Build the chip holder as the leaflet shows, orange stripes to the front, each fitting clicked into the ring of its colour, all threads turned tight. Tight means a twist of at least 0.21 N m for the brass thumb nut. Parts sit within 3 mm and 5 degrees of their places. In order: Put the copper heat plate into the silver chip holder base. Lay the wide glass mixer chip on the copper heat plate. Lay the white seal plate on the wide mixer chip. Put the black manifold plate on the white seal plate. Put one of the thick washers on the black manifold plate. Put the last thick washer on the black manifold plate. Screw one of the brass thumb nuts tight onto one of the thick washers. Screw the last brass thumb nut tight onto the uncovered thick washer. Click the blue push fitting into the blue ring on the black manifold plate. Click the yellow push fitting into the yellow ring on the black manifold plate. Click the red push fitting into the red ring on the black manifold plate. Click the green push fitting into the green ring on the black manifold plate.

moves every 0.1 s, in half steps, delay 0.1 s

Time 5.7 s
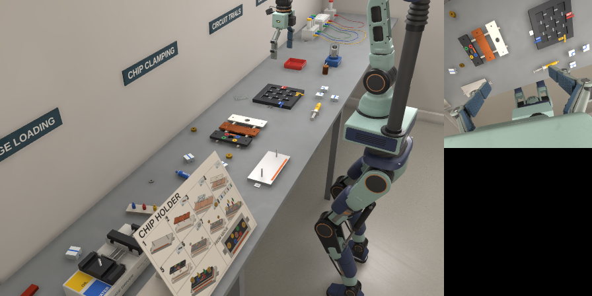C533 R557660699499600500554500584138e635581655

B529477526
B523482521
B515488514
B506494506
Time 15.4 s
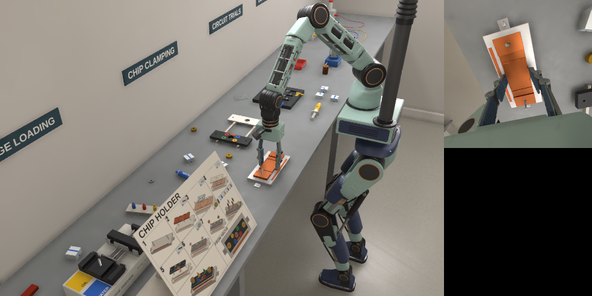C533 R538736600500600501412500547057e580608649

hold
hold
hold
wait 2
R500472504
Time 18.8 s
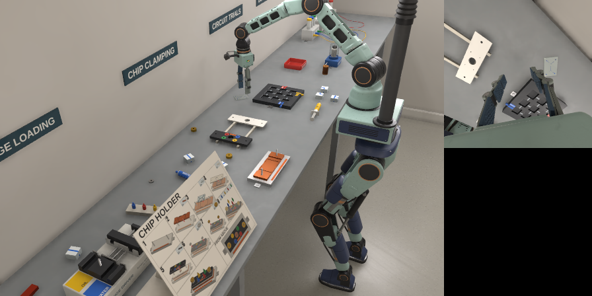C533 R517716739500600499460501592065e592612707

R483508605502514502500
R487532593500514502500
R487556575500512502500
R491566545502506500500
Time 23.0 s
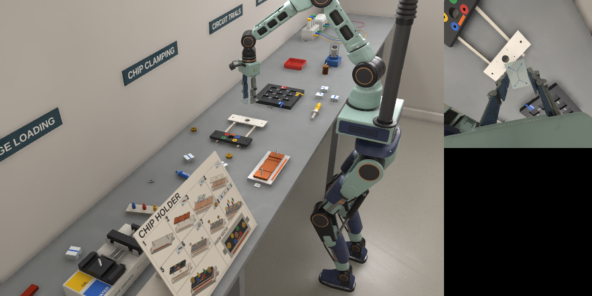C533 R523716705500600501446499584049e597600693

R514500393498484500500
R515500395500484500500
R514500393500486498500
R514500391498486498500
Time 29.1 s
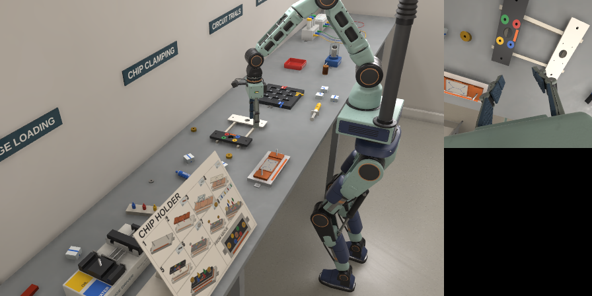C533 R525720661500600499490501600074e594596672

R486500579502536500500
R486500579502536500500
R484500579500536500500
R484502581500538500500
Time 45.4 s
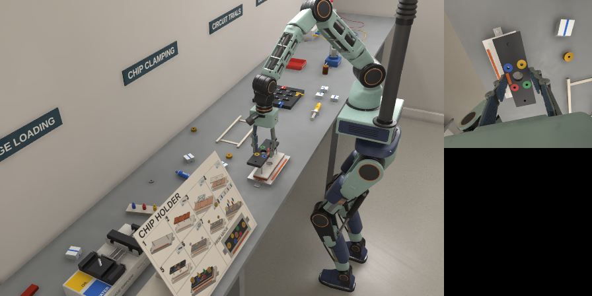C533 R533723603500600500412500547057e584604655

R525502488498500500500
R516502493
R508506497
R502510498
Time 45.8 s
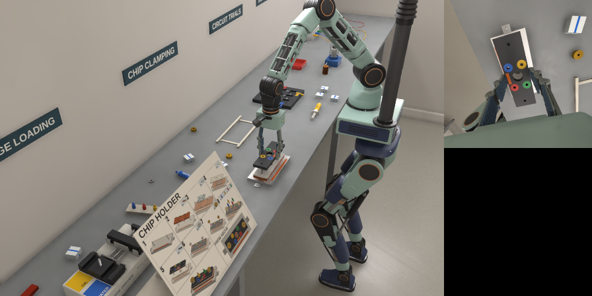C533 R538724600500600499412500547057e586602653

R500510500
R500510500
R500510500
R500510500
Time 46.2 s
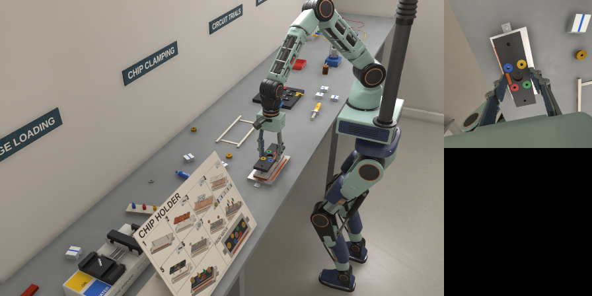C533 R538727600500600499412500547057e585603653

R500506500
R500502500
hold
hold
R500512500
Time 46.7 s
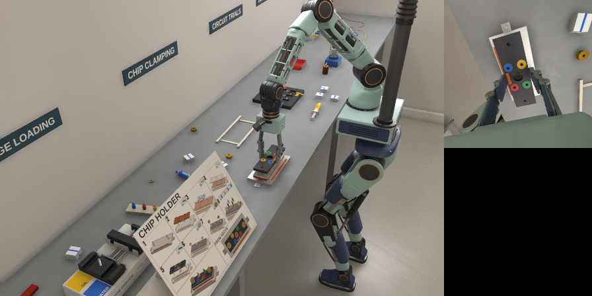C533 R538728600500600499412500547057e584604652

R500526500
R500526500
R500514500
R500504500
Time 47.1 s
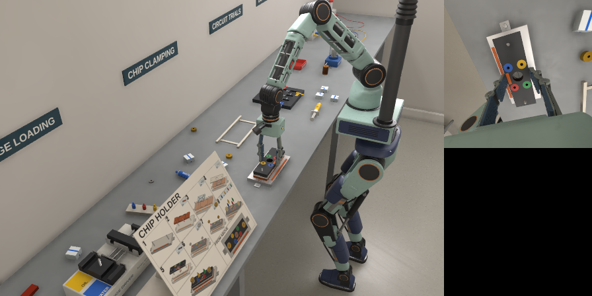C533 R538732600500600499412500547057e582606651

hold
R500502500
hold
R500504500500500500511
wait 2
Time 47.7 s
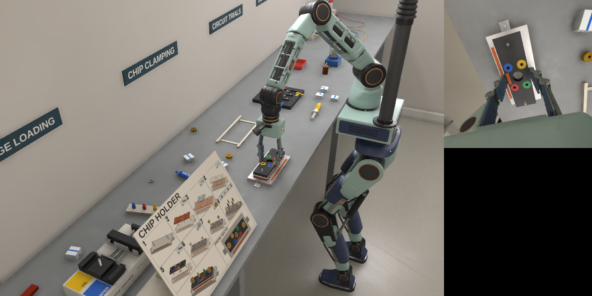C533 R538733600500600499412500547057e582606651

hold
R502498500
hold
hold
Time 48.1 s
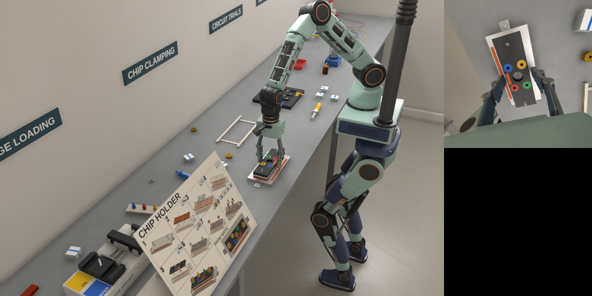C533 R538733600500600499412500547068e582606651

hold
R498468500
R494436506500500500470
R478430530500502500500
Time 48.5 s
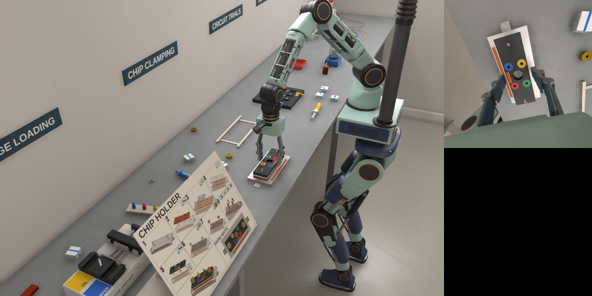C533 R538729600499600499412500547068e583605652

R460446557500504500500
R445468576498506500500
R440486584498508502500
R438496589498508502500
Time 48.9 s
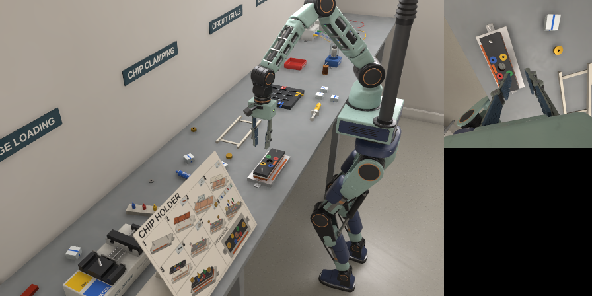C533 R529718613499600498413500550038e587600659

R436496589498508502500
R436496589498508502500
R436496587498508502500
R438496587498506502500
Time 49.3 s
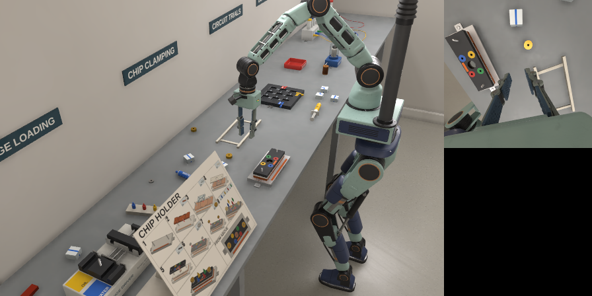C533 R515718632497600496417500555038e585603669

R436494589498506502500
R436496589498508502500
R436496589498508502500
R438496587498508502500
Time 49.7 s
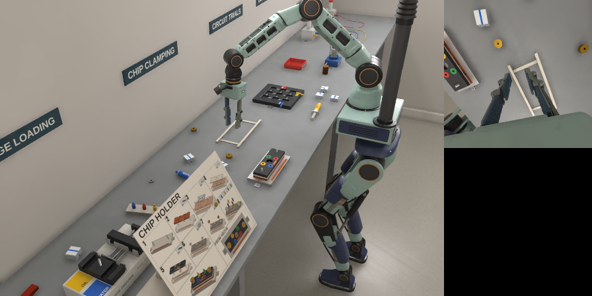C533 R501716651496600495420500560038e580608677

R436494587498508502500
R436496587498508502500
R436496587500508504500
R436496589500508504500
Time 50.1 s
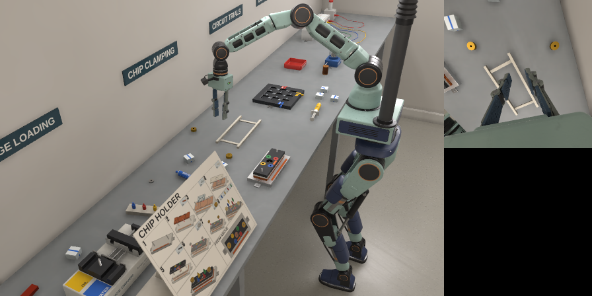C533 R489715668495600493423501563038e574617684

R438496585498508502500
R449498572498506502500
R462498553500504502500
R478496528
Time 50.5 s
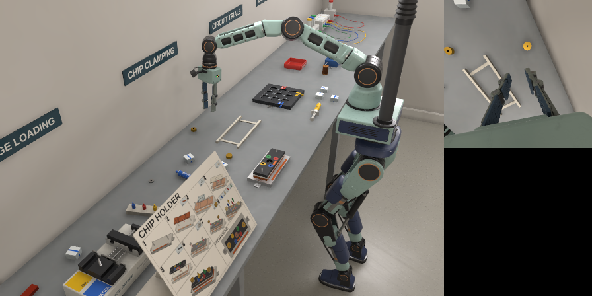C533 R475715687494599492426501568038e567631689

hold
hold
R500498500
hold
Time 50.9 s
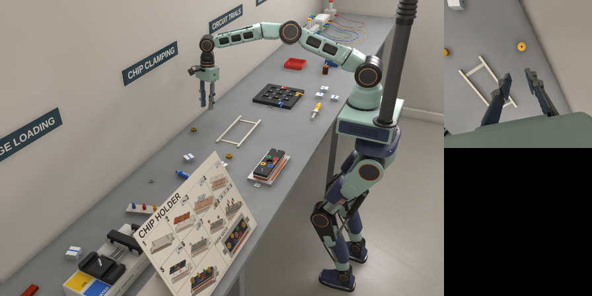C533 R473714689493599492427500568038e565635688

B500502500
B500504500
B500507500
B500510500
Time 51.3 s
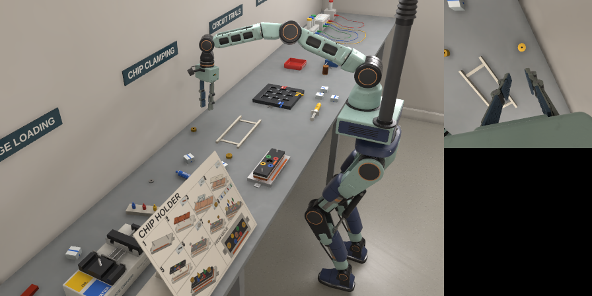C533 R473714688493599493427500568038e565635688

B500513500
B500515500
B500518500
B500520500
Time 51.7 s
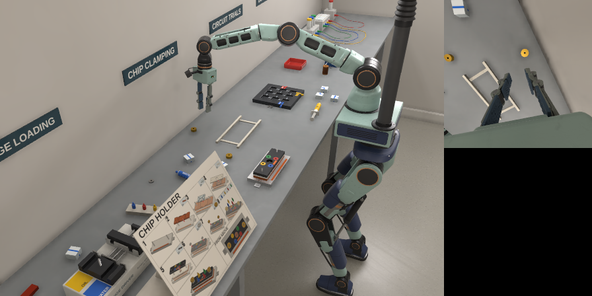C533 R470714683493599493427500568038e563635683

B500523500
B500525500
B500527500
B500529500
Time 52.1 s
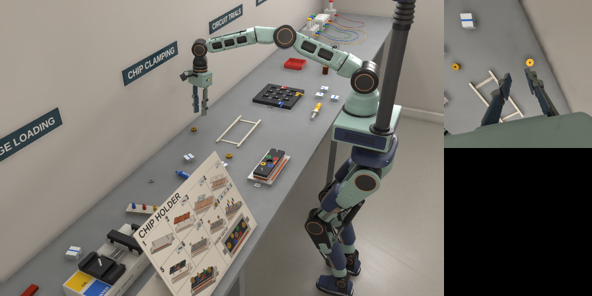C533 R465714674493599493427500568038e558635675

B500531500
B500533500
B500534500
B500536500
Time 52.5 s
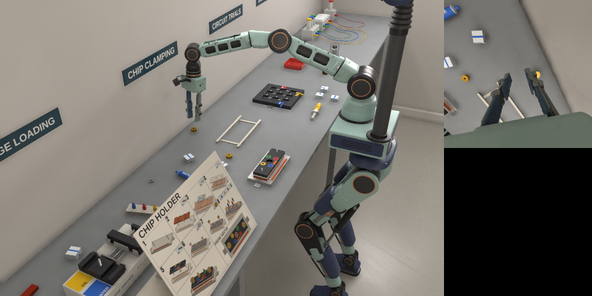C533 R459714662493599493427500568038e552635663

B501537500
B501538500
B500538500
B500539500
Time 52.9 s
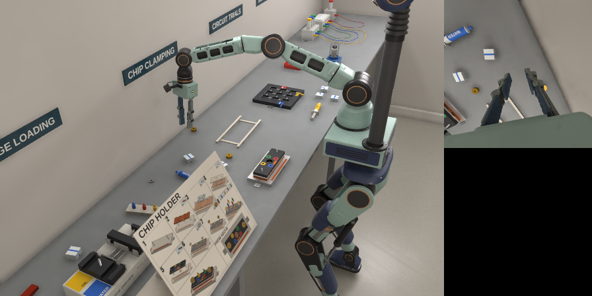C533 R451714648493599493427500568038e544635649

B500540500
B500540500
B500540500
B500540500
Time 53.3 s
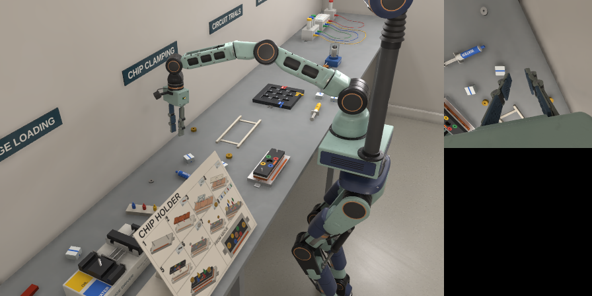C533 R443714632493599493427500568038e536635633

B500539500
B500538500
B500537500
B500536500
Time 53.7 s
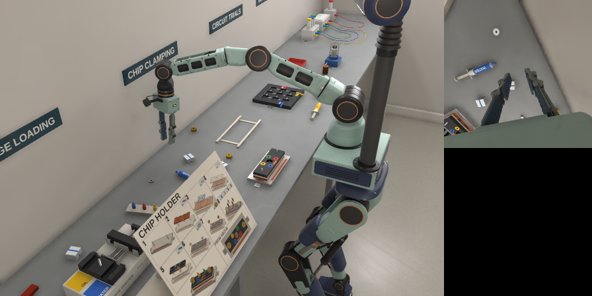C533 R435714617493599493427500568038e528635618

B501535500
B501534500
B500533500
B500531500
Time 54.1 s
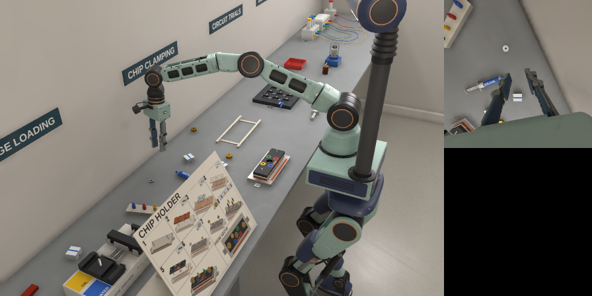C533 R427714604493599493427500568038e520635605

B500529500
B500527500
B500524500
B500521500
